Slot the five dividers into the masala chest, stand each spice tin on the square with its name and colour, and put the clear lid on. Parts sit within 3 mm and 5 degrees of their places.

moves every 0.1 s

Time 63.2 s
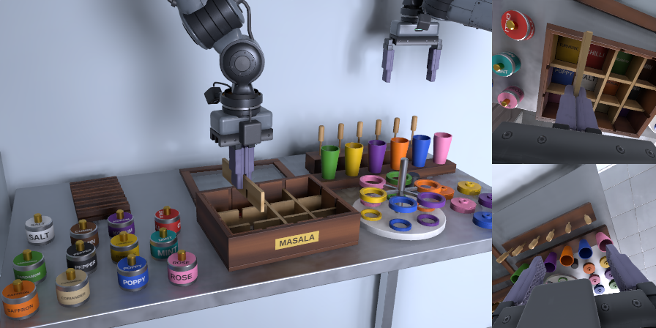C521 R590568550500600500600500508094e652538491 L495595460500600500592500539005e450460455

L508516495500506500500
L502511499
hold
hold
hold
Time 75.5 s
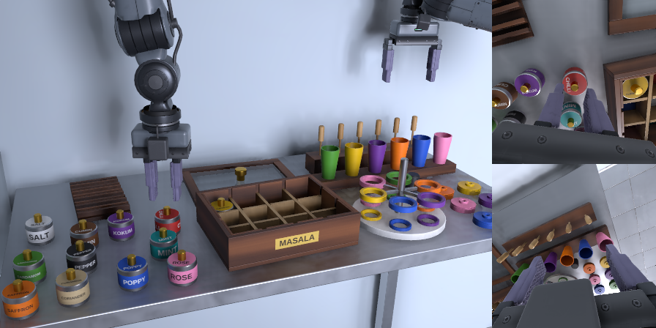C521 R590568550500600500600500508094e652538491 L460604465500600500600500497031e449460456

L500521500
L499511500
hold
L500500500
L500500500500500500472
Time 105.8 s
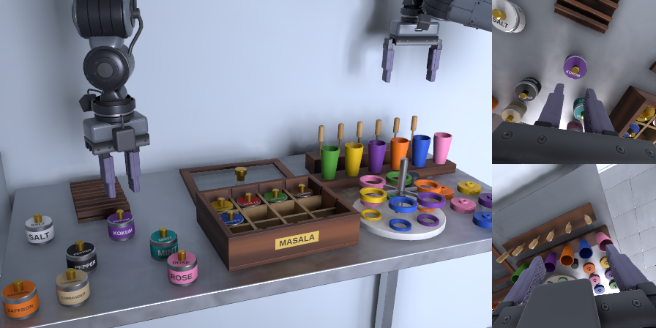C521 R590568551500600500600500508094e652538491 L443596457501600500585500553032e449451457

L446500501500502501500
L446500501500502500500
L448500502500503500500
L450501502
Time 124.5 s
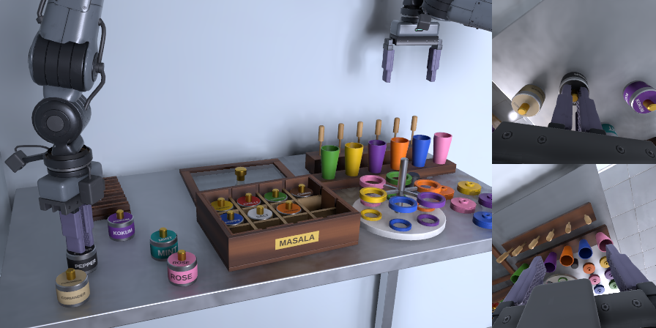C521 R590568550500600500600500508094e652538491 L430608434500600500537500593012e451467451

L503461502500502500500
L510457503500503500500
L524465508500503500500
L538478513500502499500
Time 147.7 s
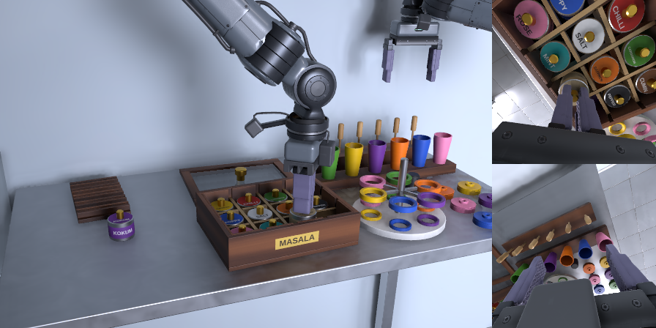C521 R590568551500600500600500508094e652538491 L521604453500600500534500594012e455484448

L500519500
L500510500500500500510
L499504500500500500507
L499502500
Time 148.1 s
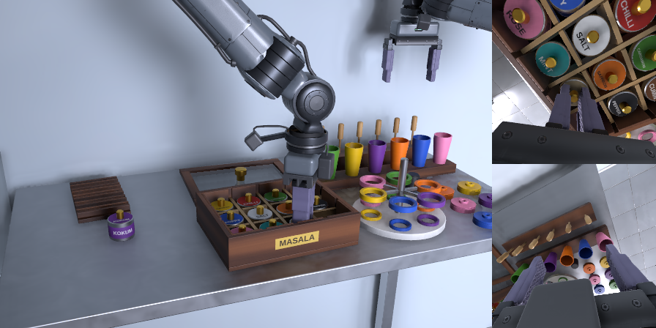C521 R590568551500600500600500508094e652538491 L520608453500600500534500594021e457488448

hold
hold
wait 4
L500487500500499500513
L497474501
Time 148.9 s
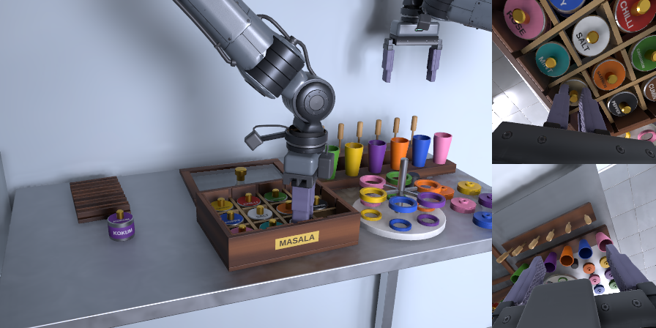C521 R590568550500600500600500508094e652538491 L521606453500600500533500594019e456487448

L482472502
L468477503
L456486505
L451495506500499500500
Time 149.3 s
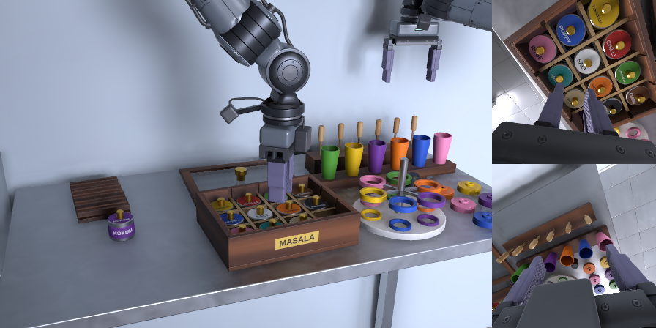C521 R590568550500600500600500508094e652538491 L508596454500600500533500594032e451470452

L449500506
L449501506500499500500
L448500506
L448500506500499500500
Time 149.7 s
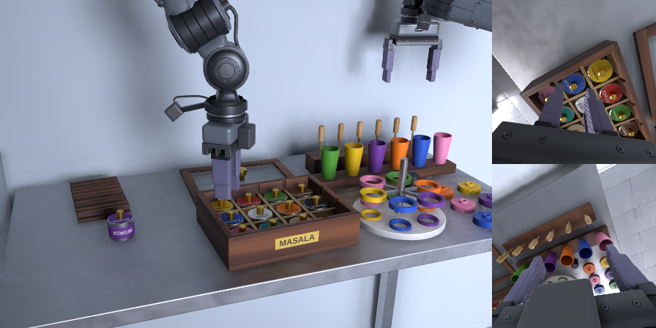C521 R590568551500600500600500508094e652538491 L485596457500600500532500595032e449458456

L448500506
L449500506500499500500
L449500506
L449500506500499500500
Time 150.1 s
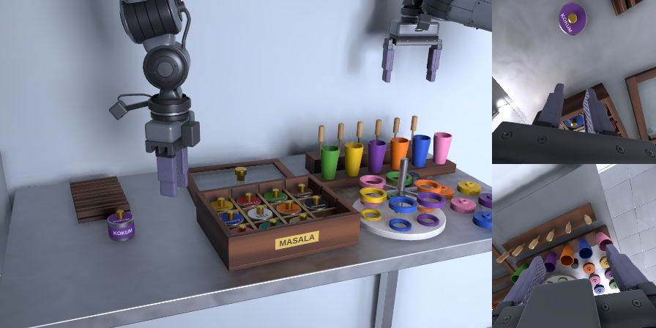C521 R590568551500600500600500508094e652538491 L462596459500600500530500595032e449451457

L449500506
L453501506
L464505504500499500500
L477509502
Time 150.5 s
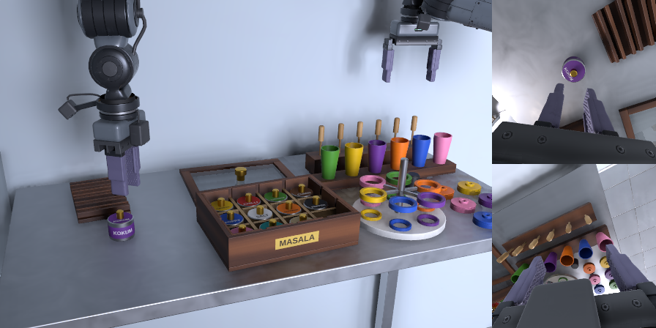C521 R590568551500600500600500508094e652538491 L442597461501600500529500596032e449452457

L490507501
hold
hold
L500500500
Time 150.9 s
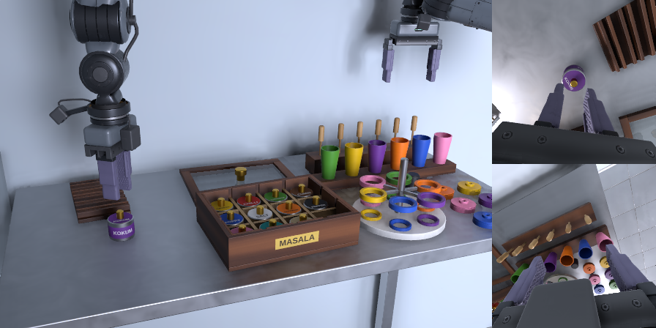C521 R590568551500600500600500508094e652538491 L440599461501600500529500596032e449454457

L500503500500500501496
L500514500
L500524500
L501526500
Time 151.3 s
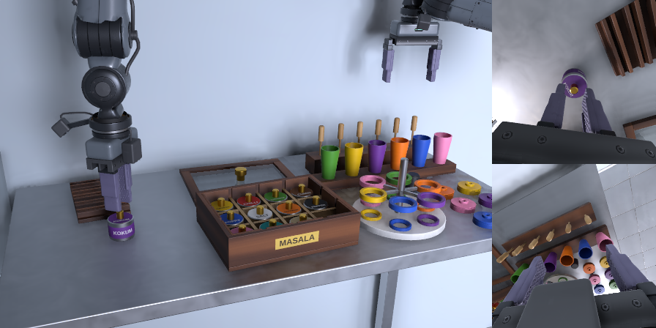C521 R590568550500600500600500508094e652538491 L439606461500600500529500596028e449460456

L501521500
L500511499500500500500
hold
L500500500
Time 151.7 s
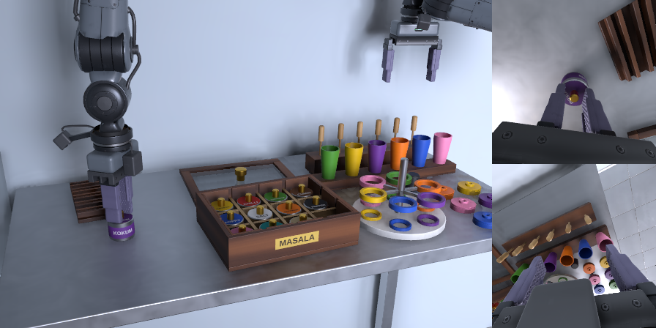C521 R590568551500600500600500508094e652538491 L439610461500600500529500596028e450465455

L501500500500500500472
hold
hold
L500501500
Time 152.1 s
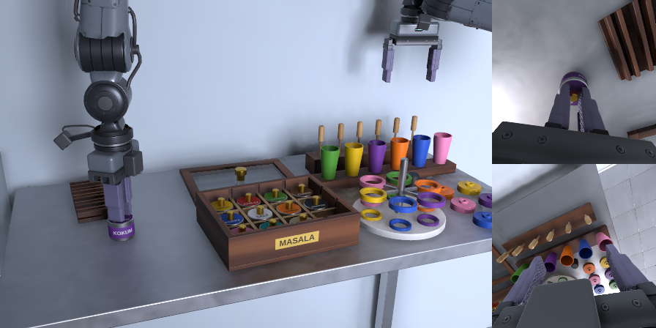C521 R590568551500600500600500508094e652538491 L440610461500600500529500596016e450465455

L500501500
hold
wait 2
L500488500
L501474500
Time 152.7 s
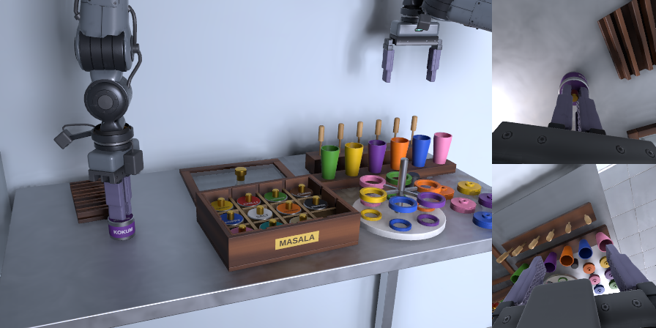C521 R590568550500600500600500508094e652538491 L440608461500600500529500596012e450463455

L502461500
L510456500
L525464499
L540477498
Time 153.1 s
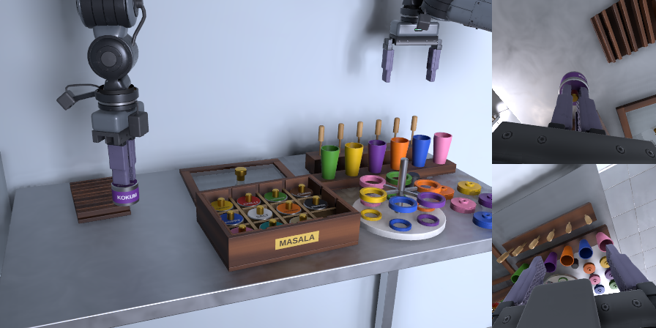C521 R590568551500600500600500508094e652538491 L445591461500600500529500596012e450446459

L549490497
L551497498
L551500498
L551501497
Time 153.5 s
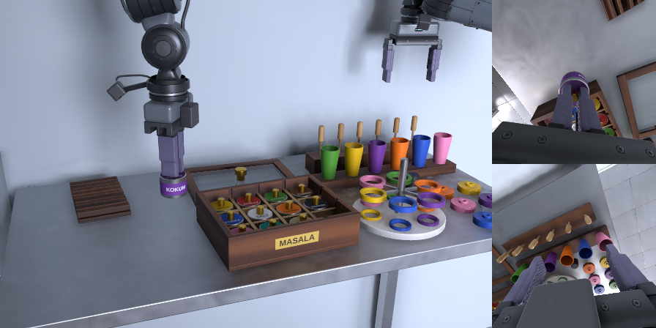C521 R590568551500600500600500508094e652538491 L467588460500600500529500596012e450445459

L552501497
L552500497
L552500498
L551500498
